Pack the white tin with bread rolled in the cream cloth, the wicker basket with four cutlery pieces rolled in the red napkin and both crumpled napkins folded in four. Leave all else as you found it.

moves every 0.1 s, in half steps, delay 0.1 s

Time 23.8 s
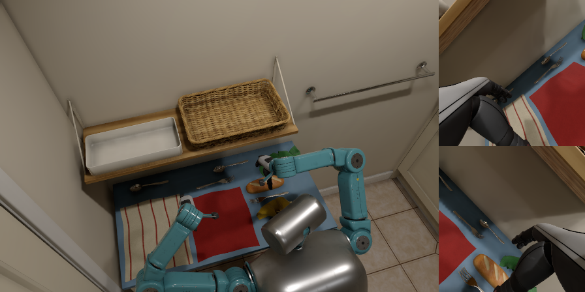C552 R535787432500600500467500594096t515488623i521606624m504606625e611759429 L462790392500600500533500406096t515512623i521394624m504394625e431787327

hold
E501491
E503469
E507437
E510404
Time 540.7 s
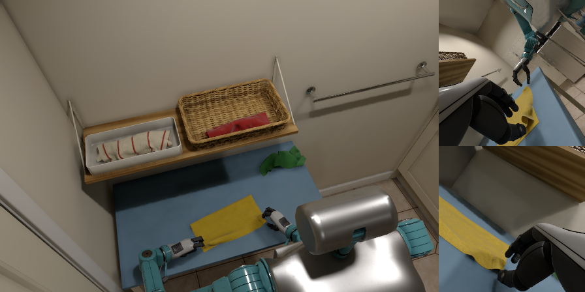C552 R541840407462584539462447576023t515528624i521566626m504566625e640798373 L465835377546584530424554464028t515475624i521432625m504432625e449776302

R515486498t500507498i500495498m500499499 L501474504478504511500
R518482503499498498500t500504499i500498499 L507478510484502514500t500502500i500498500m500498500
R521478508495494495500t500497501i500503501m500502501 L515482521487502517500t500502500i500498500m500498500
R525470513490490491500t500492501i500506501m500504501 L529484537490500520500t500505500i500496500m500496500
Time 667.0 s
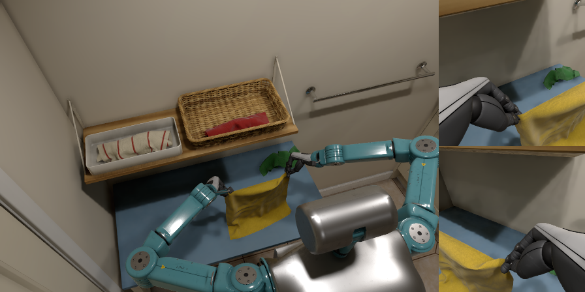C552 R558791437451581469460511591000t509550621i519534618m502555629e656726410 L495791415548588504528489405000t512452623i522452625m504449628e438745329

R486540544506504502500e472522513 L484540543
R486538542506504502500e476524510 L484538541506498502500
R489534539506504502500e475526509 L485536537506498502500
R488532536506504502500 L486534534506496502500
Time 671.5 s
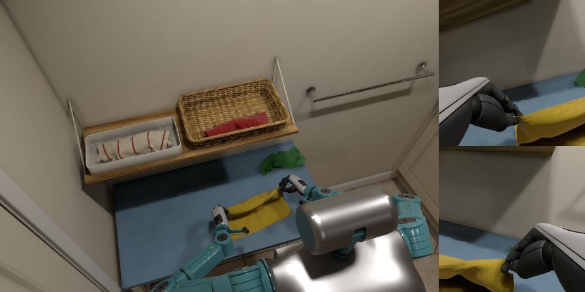C552 R557827437437576513482470594000t509550621i519534618m502555629e660783385 L496828408525582552553533422000t511453623i522452625m504449627e450778312

R512526470509506505500 L512526470509496505500
R511522476508506502500 L511524476507496504500
R510520478506504502500 L508520477507496504500
R510518480506504502500 L508518479506496502500
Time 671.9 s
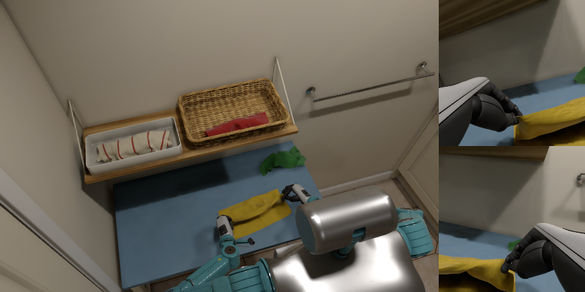C552 R559832431435574520487464592000t509550621i519534618m502555629e661788377 L499833403521579557555539426000t511453623i522452625m504449627e454782307

R507518481506504502500 L507518481506496502500
R507518483506504502500 L507516483
R506516485503504503500 L506516485503498503500
R508516488503504503500 L506514487506498502500
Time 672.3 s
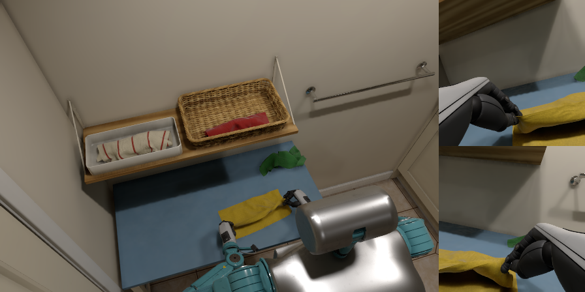C552 R561836427435572524490460591000t509550621i519534618m502555629e661791371 L500836399518578560556542429000t511453623i522452625m504449627e457785305

R507510491 L505510491
hold
R500500500
hold
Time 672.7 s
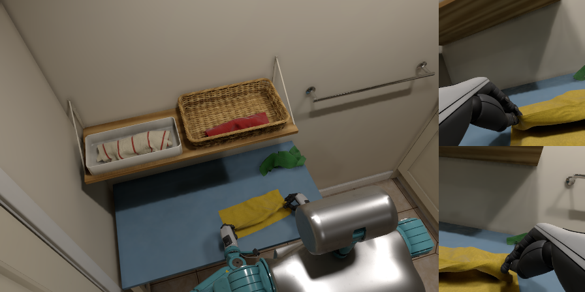C552 R562838426434571526492459591000t509550621i519534618m502555629e661792369 L501838397518576562556544430000t511453623i522452625m504449627e458786304

hold
R504502495 L499502496
R506506487 L501504490
R509508484 L504506487499500502500
R509508484 L504506487
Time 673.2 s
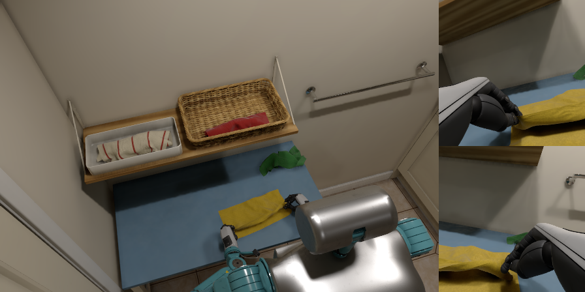C552 R562839424434571526492459591000t509550621i519534618m502555629e661793367 L501839396517576562556544430000t511453623i522452625m504449627e458786303

R509508484501500498500 L504508487
R509508484e508498494 L504508485
R509508484502500501500e507498491 L504508485500498500500
R510508486502502501500 L506506487502498501500
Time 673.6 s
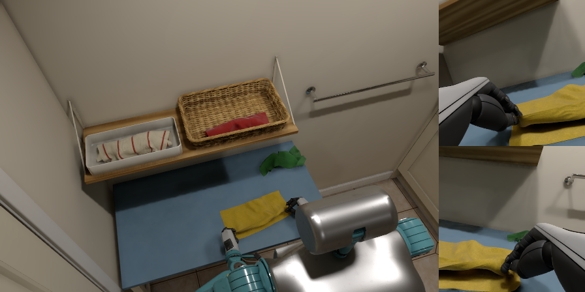C552 R564840421435571526491459591000t509550621i519534618m502555629e663793365 L503840393517577562556545430000t511453623i522452625m504449627e459786301

R508508488502502501500 L505506489
R505506491504502501500 L503506490502498501500
R504506495 L502506492504498501500
R503504497502502501500 L504504493
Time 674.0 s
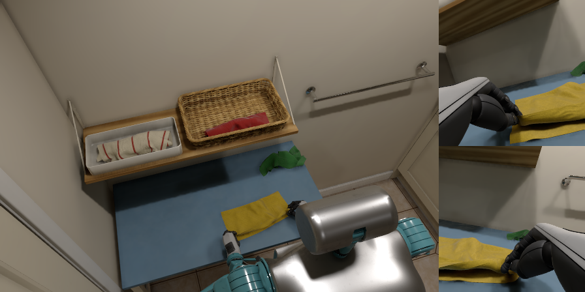C552 R565842418434570528493457590000t509550621i519534618m502555629e663793362 L503841391515575564556546432000t511453623i522452625m504449627e460787300

R502502499
hold
R502500501 L498500499
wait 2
R499500498 L502500499
R496500493 L507500498
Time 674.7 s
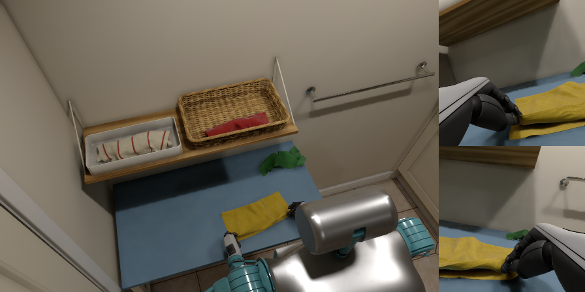C552 R565842418434570529494457590000t509550621i519534618m502555629e663794362 L504842391515575564556547432000t511453623i522452625m504449627e461788300

Rt509519490i500497498m503484490 L507500496t507476488i497517491m501511493e501502504
R499500496t507504499i501509504m502491494 Lt505492497i499506497m500504496
R501500496t505486503i501518506m499503497 L501500498t504509501i499490501m500493498
Rt504481504i502524507m497504497 L501500498t504513502i499488501m500491500
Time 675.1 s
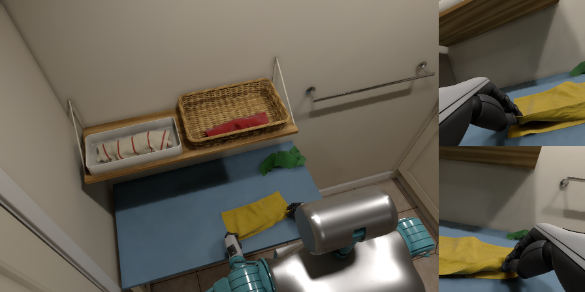C552 R565842417435570529494456590000t510551620i520537619m506558629e663794361 L505842390515575564557547432000t511453623i522452625m503447627e461788300

Rt506478505i502526507m499502496 Lt505515502i499488500m501494498
Rt508475506i502529507m499500496 Lt504511502i499493500
Rt509472507i502534509 Lt501502500i500499500m500501499
Rt510466508i502539509m500500498 Lt499501500i500499500m500499500
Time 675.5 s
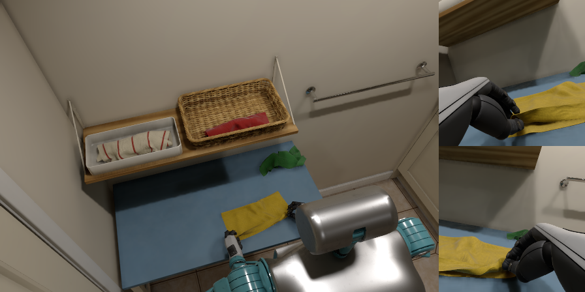C552 R565842416435570529494456590000t510551618i520540616m503562625e663794361 L505842390515575564557547432012t516467625i521439625m504440625e461788300

R501500498t512460508i502545510m500501499
Rt513455508i502548509m500501499 L501500498t499502500i500498500m500497500
R501500496t514448507i501550509m500503499 L501500496
R501500496t516446507i502553510m501502500 L501500496t500502500i500498500m500498500
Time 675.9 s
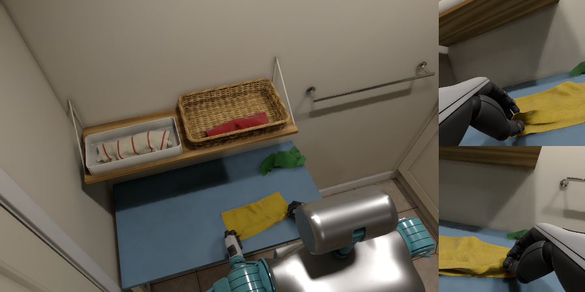C552 R565842416435570529494456590000t510552616i520541615m503564624e663794361 L505842389515575564557547432014t515468624i521438625m504439625e461788300

R504500495t518444507i502556510m501502501 L500500494
R506500493t521442506i502558510m500501502 L499500489
R510500493i502559510 L497500487
R511500491m500500501 L498500485
